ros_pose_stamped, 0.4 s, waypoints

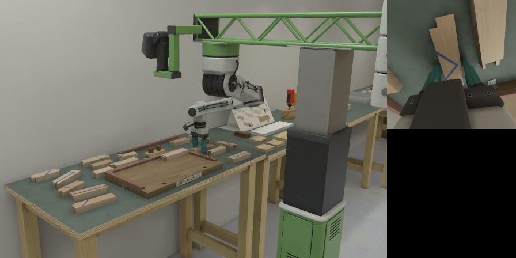R 739 -336 18, 0 0 -100, -100 9 0, 56. Base. Camera -621 1156 677, 66 -70 -26, -73 -69 1
pose: {position: {x: 0.7392, y: -0.3360, z: 0.0182}, orientation: {x: 0.673, y: -0.739, z: -0.002, w: 0.000}}
gripper: {position: 0.0559}
base: {forward: 0.0000, left: 0.0000, turn_left: 0.000}

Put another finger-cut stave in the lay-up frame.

pose: {position: {x: 0.7396, y: -0.3361, z: 0.0182}, orientation: {x: 0.673, y: -0.740, z: -0.001, w: 0.000}}
gripper: {position: 0.0145}
base: {forward: -0.0001, left: 0.0001, turn_left: 0.000}
